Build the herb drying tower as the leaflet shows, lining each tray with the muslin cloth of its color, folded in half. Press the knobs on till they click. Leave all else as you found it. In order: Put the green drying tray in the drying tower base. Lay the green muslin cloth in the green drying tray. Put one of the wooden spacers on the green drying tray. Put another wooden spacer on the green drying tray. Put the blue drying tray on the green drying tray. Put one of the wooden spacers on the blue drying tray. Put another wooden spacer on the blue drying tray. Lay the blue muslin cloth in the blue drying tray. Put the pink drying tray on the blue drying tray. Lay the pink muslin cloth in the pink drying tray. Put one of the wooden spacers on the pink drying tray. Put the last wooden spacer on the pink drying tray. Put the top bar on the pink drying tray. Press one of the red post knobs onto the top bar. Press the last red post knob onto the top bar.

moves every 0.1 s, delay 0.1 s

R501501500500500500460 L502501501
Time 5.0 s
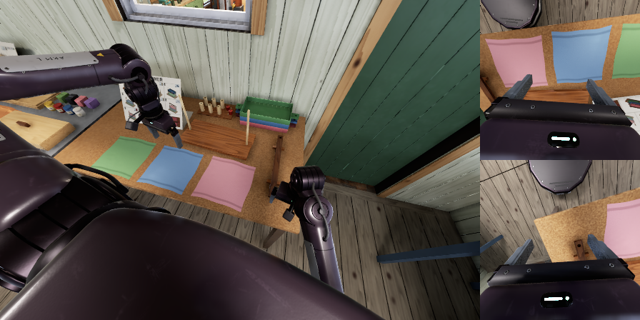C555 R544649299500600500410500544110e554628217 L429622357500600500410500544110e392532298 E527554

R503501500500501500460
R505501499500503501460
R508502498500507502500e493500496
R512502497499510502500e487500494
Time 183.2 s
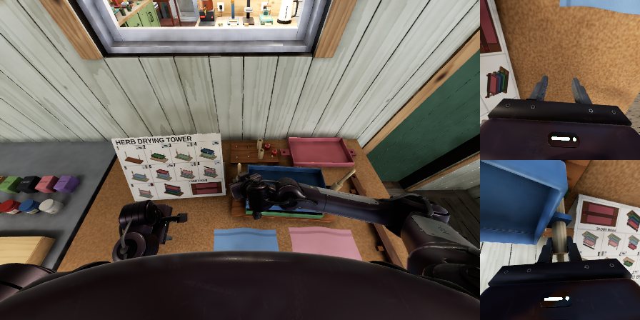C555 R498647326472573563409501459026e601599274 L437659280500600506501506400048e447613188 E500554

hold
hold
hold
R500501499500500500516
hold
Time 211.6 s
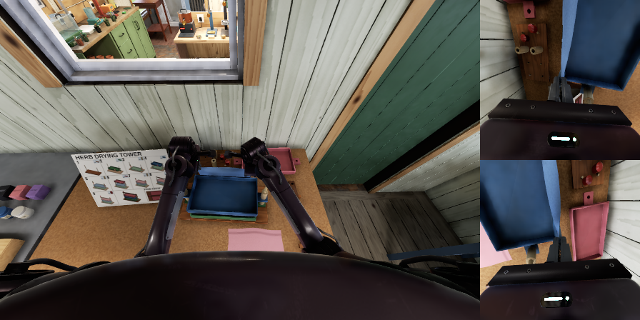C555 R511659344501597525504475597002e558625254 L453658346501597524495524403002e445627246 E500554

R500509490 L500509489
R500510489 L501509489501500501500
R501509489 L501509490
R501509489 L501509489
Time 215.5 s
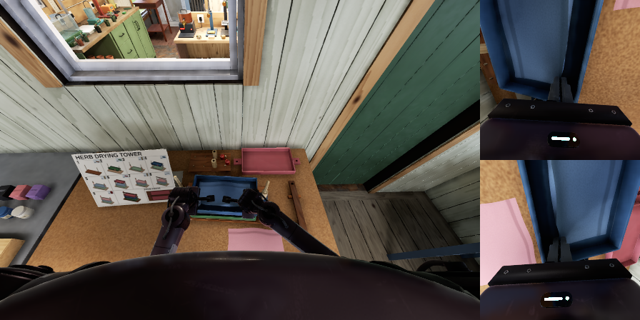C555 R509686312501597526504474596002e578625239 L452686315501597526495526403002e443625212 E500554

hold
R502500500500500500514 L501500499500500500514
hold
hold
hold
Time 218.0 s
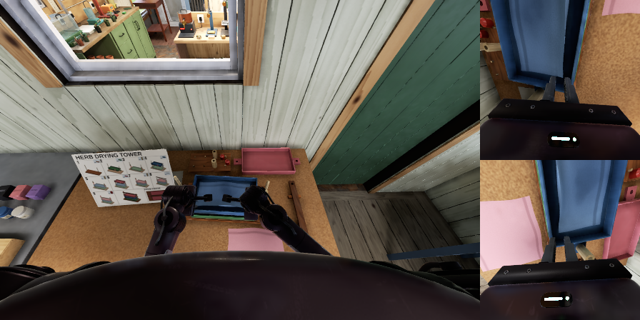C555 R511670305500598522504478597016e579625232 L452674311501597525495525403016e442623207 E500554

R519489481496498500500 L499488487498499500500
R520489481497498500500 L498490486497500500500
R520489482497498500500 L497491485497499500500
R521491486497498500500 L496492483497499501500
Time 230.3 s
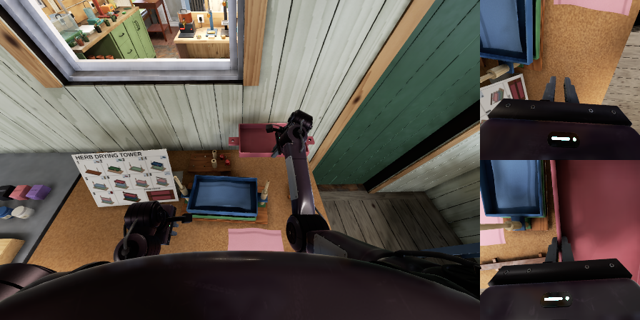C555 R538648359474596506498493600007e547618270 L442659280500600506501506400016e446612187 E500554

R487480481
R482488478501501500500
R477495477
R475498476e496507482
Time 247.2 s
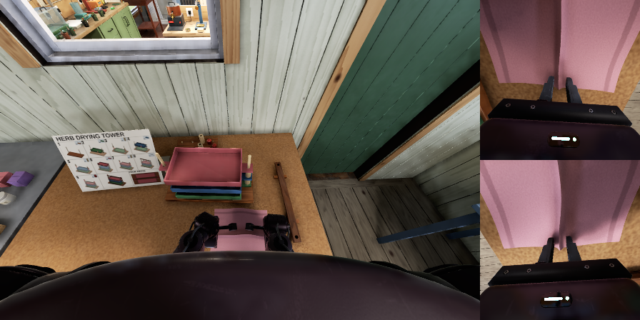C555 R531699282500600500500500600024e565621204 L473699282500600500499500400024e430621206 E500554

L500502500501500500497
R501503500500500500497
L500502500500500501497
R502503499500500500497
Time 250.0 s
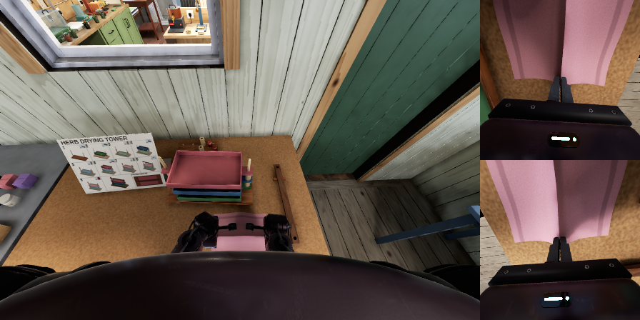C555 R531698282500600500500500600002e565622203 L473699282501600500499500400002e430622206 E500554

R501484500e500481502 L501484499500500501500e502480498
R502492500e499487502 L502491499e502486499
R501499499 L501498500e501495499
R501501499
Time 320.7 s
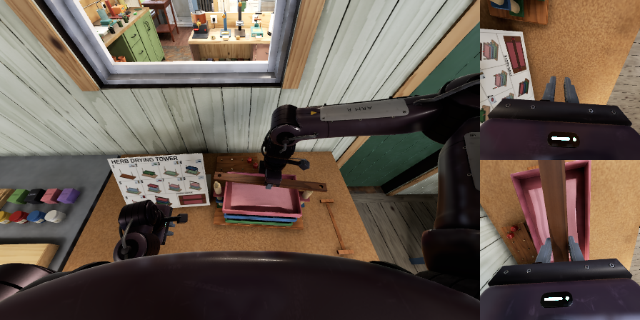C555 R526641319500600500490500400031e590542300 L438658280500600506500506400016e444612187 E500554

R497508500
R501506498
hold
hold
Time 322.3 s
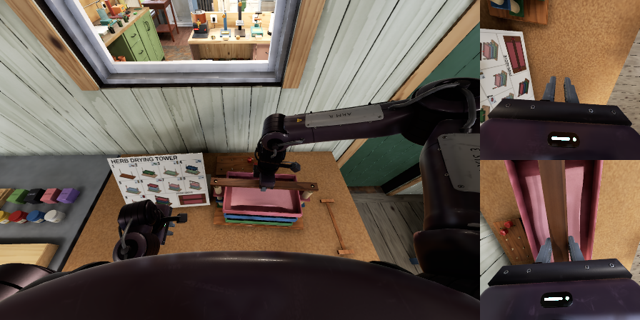C555 R523649320500600500495500400031e586547303 L438658280500600506500506400016e444612187 E500554

hold
R500500499
hold
R500499499
hold
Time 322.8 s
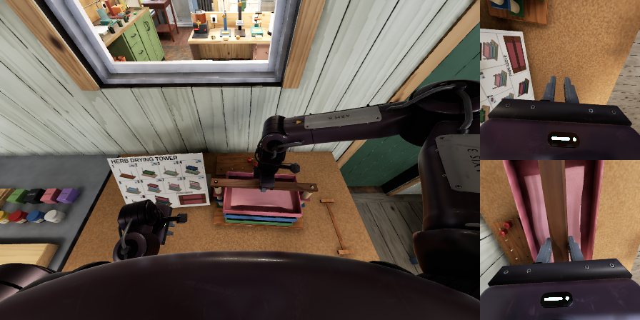C555 R523650320500600500495500400031e586547303 L438658280500600506500506400016e444612187 E500554

hold
hold
R501499499
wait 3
R500503499
R500506499
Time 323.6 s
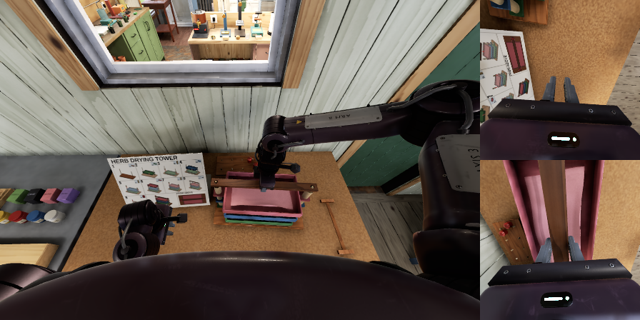C555 R523650320500600500495500400031e586547303 L438658280500600506500506400016e444612187 E500554

R500507498
R500507498
R500504498
hold
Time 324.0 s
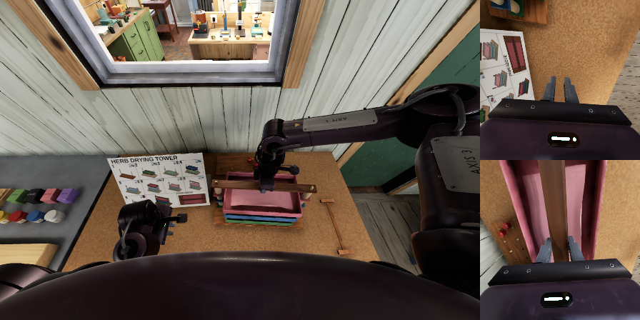C555 R523653320500600500495500400031e586549303 L438658280500600506500506400016e444612187 E500554

hold
R500499499500500500511
hold
hold
hold
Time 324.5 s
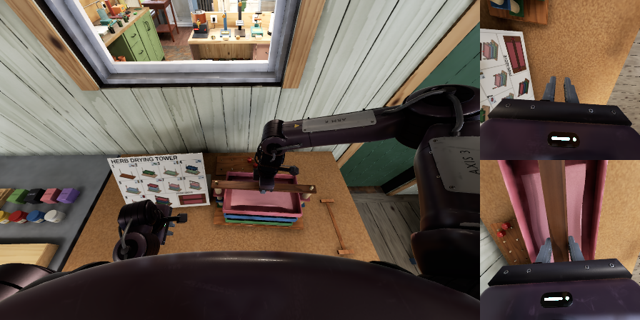C555 R523654320500600500495500400031e586549303 L438658280500600506500506400016e444612187 E500554

hold
hold
R500495499
R500488499
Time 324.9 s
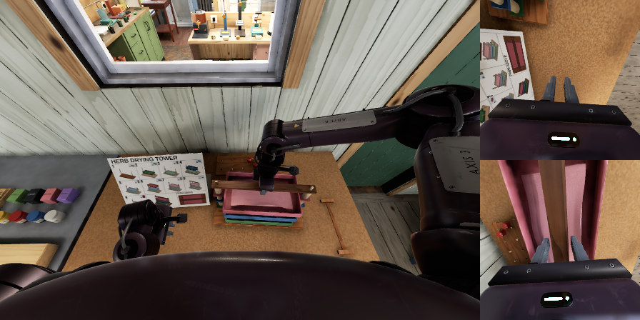C555 R523653320500600500495500400042e586549303 L438658280500600506500506400016e444612187 E500554

R500480499e503487498
R501476501500501500500e501485498
R501479509500505500500
R501485517500509500500
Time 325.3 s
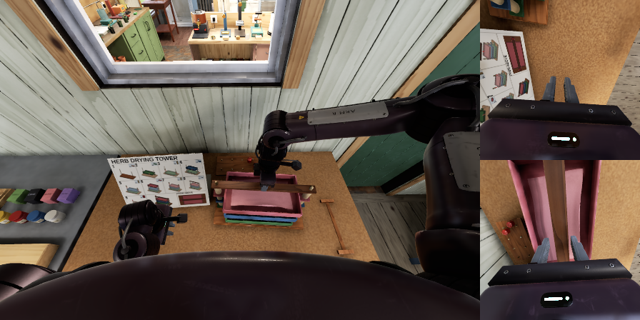C555 R523645321500600500493500400042e587545302 L438658280500600506500506400016e444612187 E500554

R501491525500512500500
R501495527500514500500
R500499524500515501500
R500501520502514501500
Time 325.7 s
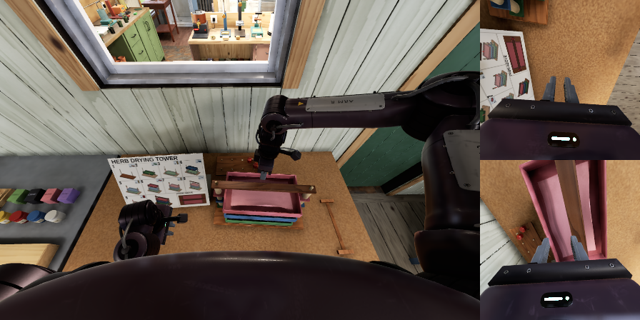C555 R524642332500600500474500403042e585544303 L438659280500600506500506400016e444612187 E500554

R500502517503514501500
R499503516503515502500
R499503515502514502500
R500503516502514502500
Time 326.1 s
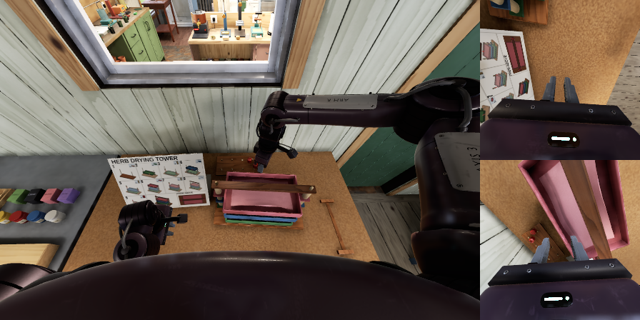C555 R523643340498600503453502412042e584547304 L438659280500600506500506400016e444612187 E500554

R499503517502514502500e496504502
R499503516503514502500e495503502
R499503516503514502500e495503502
R500503516502515501500e493506503
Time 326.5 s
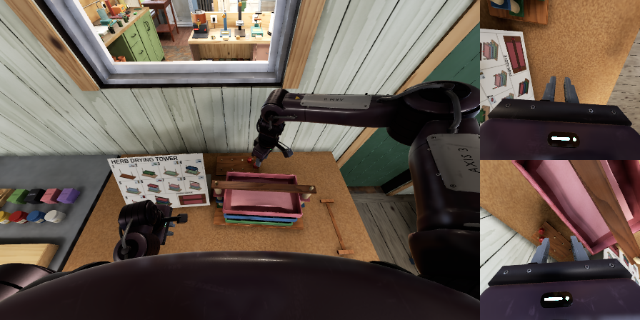C555 R523645348496600507435503424042e583548304 L438658280500600506500506400016e444612187 E500554

R500502516502515501500
R499503516503514502500
R500503516503514502500
R500502516503514502500
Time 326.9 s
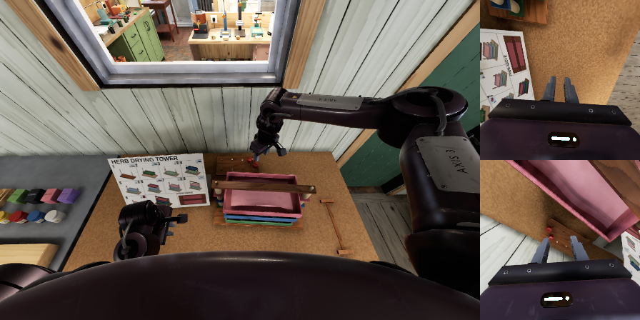C555 R523647356496599511419504441042e580551305 L438659280500600506500506400016e444612187 E500554

R499503516502514502500
R499503516502514502500
R500503516503514501500
R500503516503514501500
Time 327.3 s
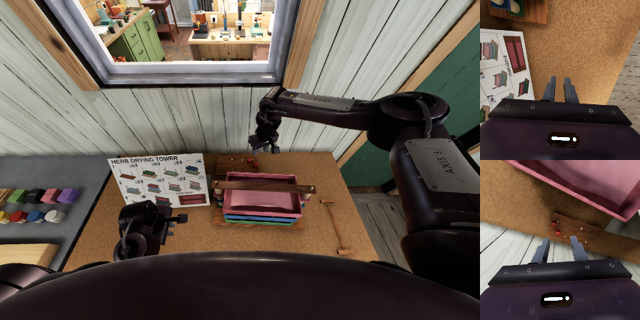C555 R522648363496599515408503460042e577554306 L438659280500600506500506400016e444612187 E500554

R500502516502514502500
R500502516502514502500
R500503515503514502500
R500504516503514502500
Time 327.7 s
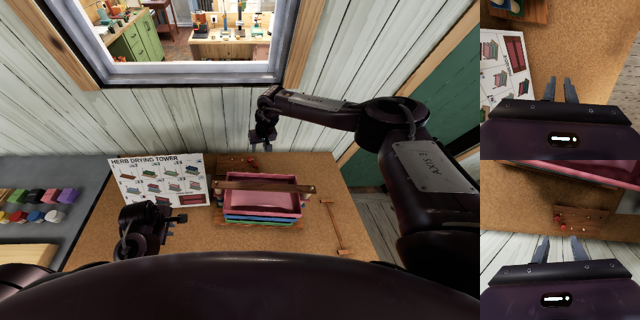C555 R522650371498598519402501481042e573557307 L438659280500600506500506400016e444612187 E500554

R501510517502511501500
R502517518501508501500
R502526519
R503533517501501500500
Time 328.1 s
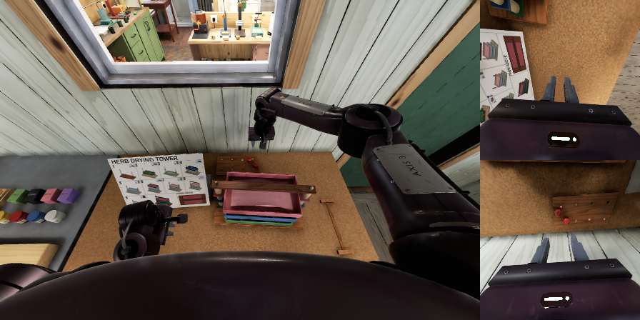C555 R522655378499598522400500496042e566562308 L438659280500600506500506400016e444612187 E500554

R502532510
R501527503
R501519499
R501513498
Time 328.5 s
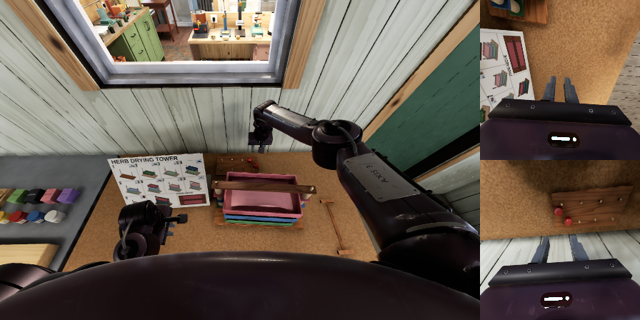C556 R523669384499598522400500497042e554571306 L438659280500600506500506400016e444612186 E500554

hold
hold
R501499498
hold
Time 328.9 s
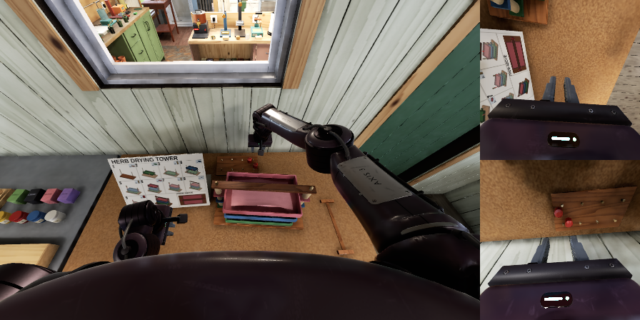C556 R523672384499597522400500496042e551574306 L438659280500600506500506400016e444612187 E500554

hold
hold
R501498497
hold
hold
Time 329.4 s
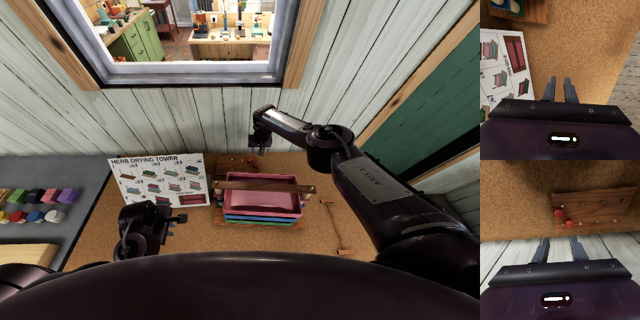C556 R523672384499597522400500496042e551574306 L438659280500600506500506400016e444612187 E500554

hold
R501500497 L501501499
R501505497e497504501 L501506499e498509503
R501512498e496512501 L500512499e499517503
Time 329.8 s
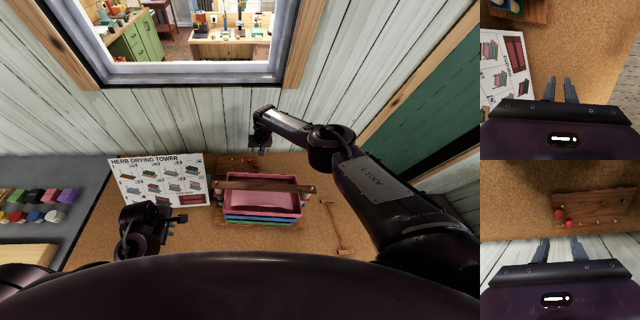C555 R523673384499597522400500497042e552574306 L438659280500600506500506400016e444612187 E500554

R500517498e495520500 L500518499e499522503
R500522498e493524498 L500522499e500522502
R501524498e492525498 L500524499e501522502
R501522498e493524498 L500523498e501522502
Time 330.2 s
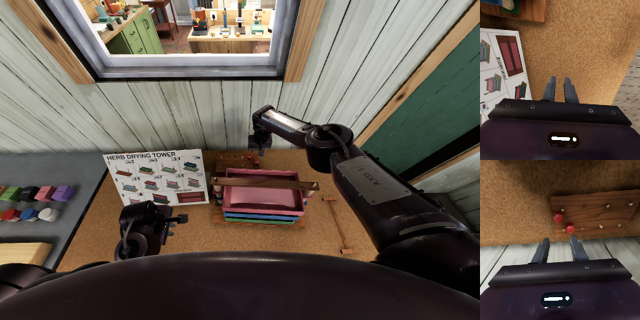C556 R523673384499598522400500496042e551572306 L438660280500600506500506400016e444611187 E500554

R501520498e496522499 L501521498e499522502
R501519497e497521500 L501519499e499523503
R501518498e497521499 L501519499e499522503
R501518498e496521499 L500519499e499522503
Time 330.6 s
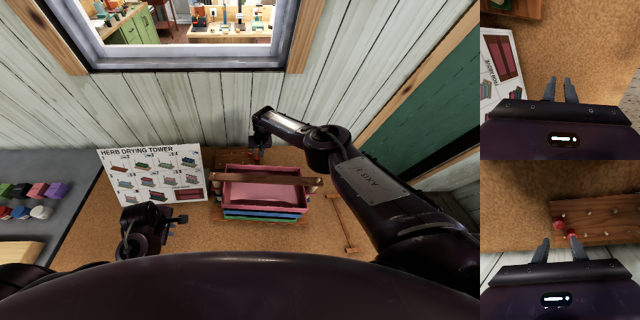C555 R523674384499598522400500496042e550573306 L438660280500600506500506400016e444611187 E500554

R501519498e496521499 L500519499e499522503
R501518498e497520500 L500518499e499522503
R501517498e497520500 L501519499e499522502
R501517498e498520500 L501518499e499522502
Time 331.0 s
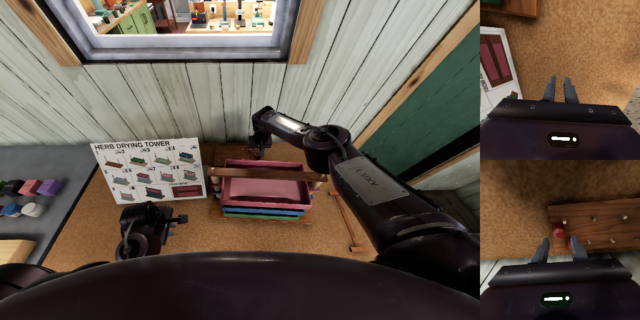C556 R523674384499598522400500496042e550573306 L438660280500600506500506400016e444611187 E500554

R501519498e497522499 L500519499e500522502
R501517498e498520500 L500518499e499522503
R500512497e502516501 L501513499e497522503
R501505498e502509501 L501506499e498515503
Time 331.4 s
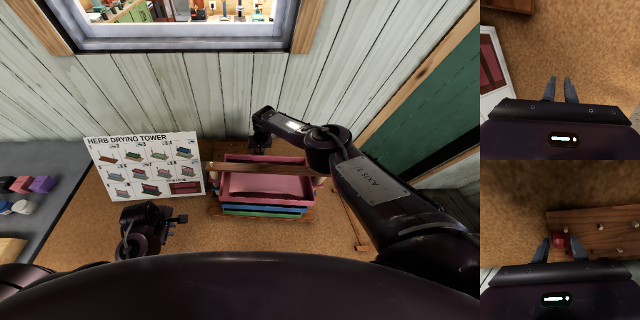C556 R523673384499598522400500496042e550573306 L438660280500600506500506400016e444611187 E500554

hold
hold
hold
hold
R500500498500500500460 L500500499
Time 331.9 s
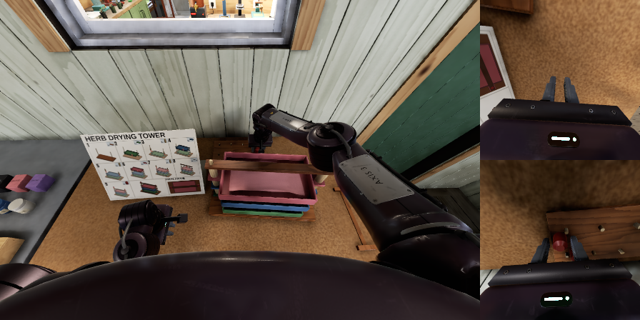C555 R523672384499597522400500496042e552573306 L438658280500600506500506400016e444612187 E500554

R500500498500500500460
R501499498500500500460
hold
R501499498500500500469
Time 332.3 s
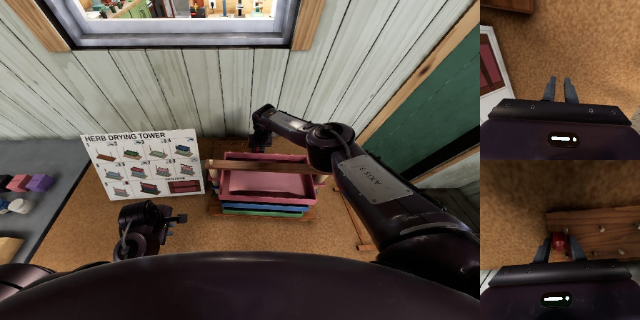C556 R523672384499598522400500497038e551573306 L438658280500600506500506400016e444612187 E500554

hold
hold
R500499498
hold
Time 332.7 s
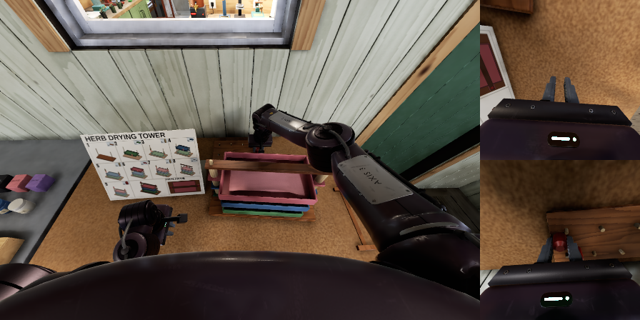C556 R523672384499598522400500497027e551573306 L438658280500600506500506400016e444612187 E500554

hold
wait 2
R501498498
R501495498e499497500 L500496499e499498503
R501489498e498491500 L501489499e499492503
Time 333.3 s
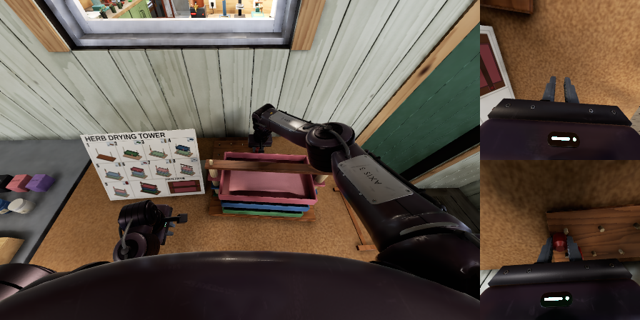C556 R523672384499598522400500497027e551573306 L438658280500600506500506400016e444612187 E500554

R501482498e497485499 L501483499e499485503
R501477498e499480500 L500478499e498482503
R501473498e502477501 L500474499e497482503
R501475498e500479500 L500476499e498483503
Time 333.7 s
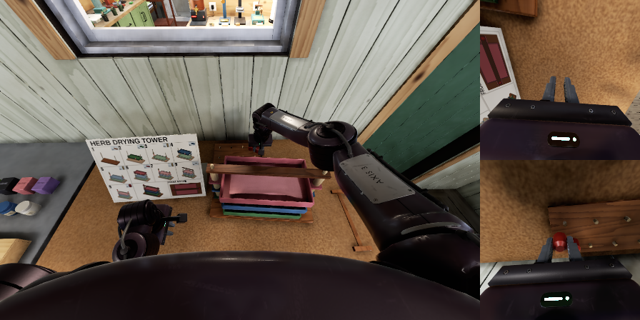C556 R523671384499598522400500496027e552573306 L438657280500600506500506400016e443613187 E500554

R501479498e497482500 L501480499e499482503
R500481498e496482499 L501481499e500482503
R500481498e496482499 L500481499e500482502
R501480498e497482499 L500481498e500482502
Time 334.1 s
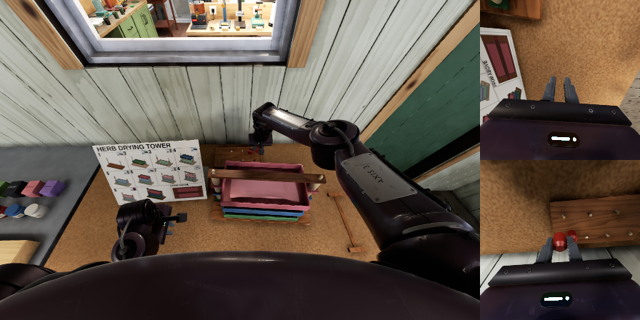C556 R523670384499598522400500496027e553572306 L438657280500600506500506400016e443613187 E500554

R501479498e498483499 L500480498e499482502
R501479498e497482499 L501480499e499482503
R501479498e496481499 L501480499e499482503
R501479498e496481499 L500480499e500482503
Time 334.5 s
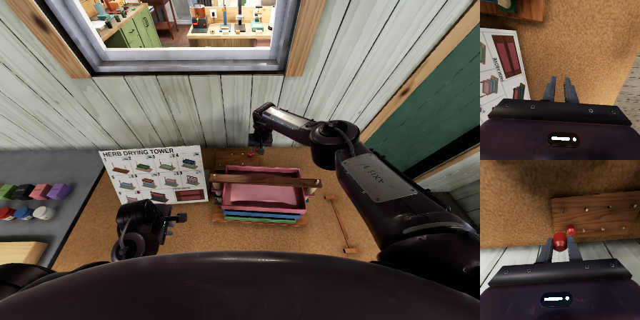C555 R523670384499598522400500497027e553573307 L438657280500600506500506400016e443613187 E500554

R501480498e496482499 L500480499e500482503
R501480498e496482499 L501481499e500482503
R501482498e494484499 L501483499e500482502
R501488498e492488498 L500488498e501484502
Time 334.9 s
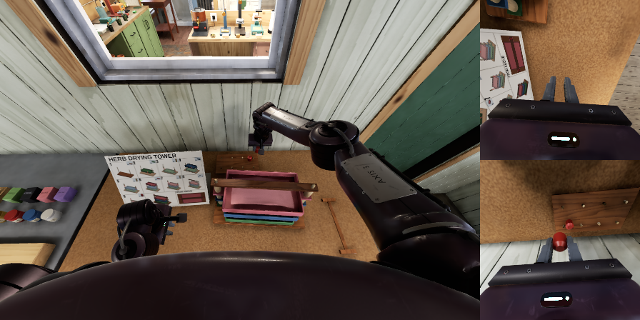C556 R523671384499598522400500497027e553573306 L438657280500600506500506400016e443613187 E500554

R500495498e493496498 Le501493502
Re496499498
hold
hold
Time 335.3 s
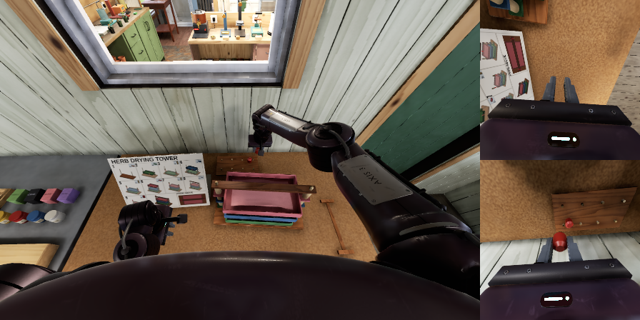C555 R523672384499598522400500497027e551573306 L438659280500600506500506400016e444612187 E500554

L501499499
R501497497
R501493497
R501487497
R500479495
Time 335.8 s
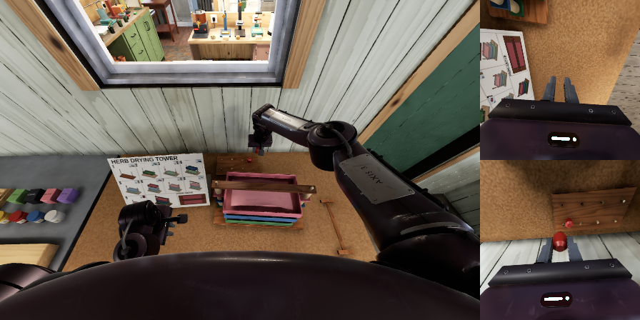C556 R523672383499598522400500497027e553572306 L438658280500600506500506400016e444612187 E500554

R500471494
R501463493
R500458492
R498458491
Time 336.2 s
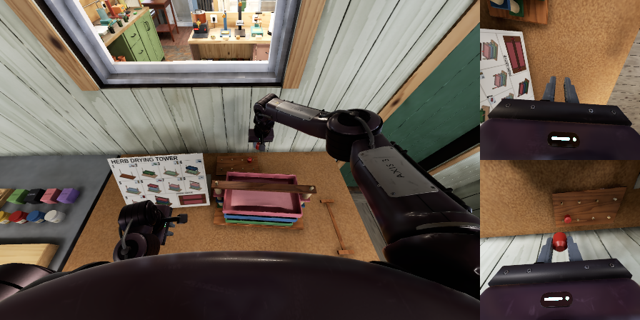C556 R523659382499597522400500497027e561564308 L438658280500600506500506400016e444612186 E500554

R495463488500499500500
R487474480500495500500
R479485472499490500500
R475492467499488500500
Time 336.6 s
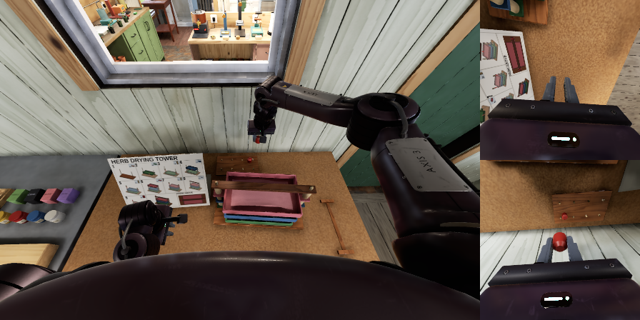C556 R520644376498597523400500493027e569556308 L438658280500600506500506400016e444612187 E500554

R473495465500488500500e503495500
R472496465500488500500e501494499
R472496465500488500500
R472495465500488500500
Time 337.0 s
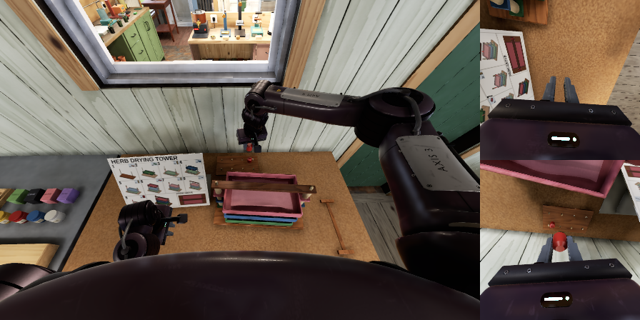C555 R508641362494597522403500475027e571553308 L438658280500600506500506400016e444612187 E500554

R472496464499488500500
R472496464499488500500
R472496464500488500500
R472496464500488500500e487496502 Le499502501
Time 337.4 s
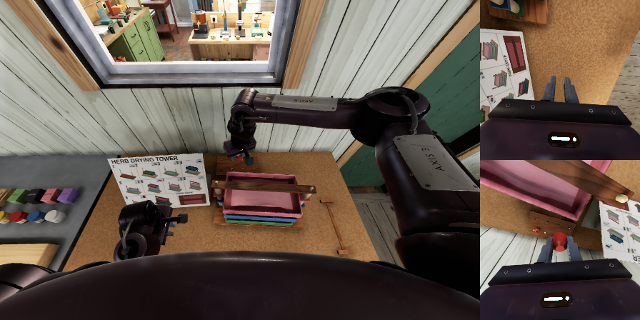C555 R497640348491598520409500459027e569553308 L438659280500600506500506400016e444612187 E500554

R472496464500488500500
R473495465500488500500
R474496466500489501500
R479500472499491500500
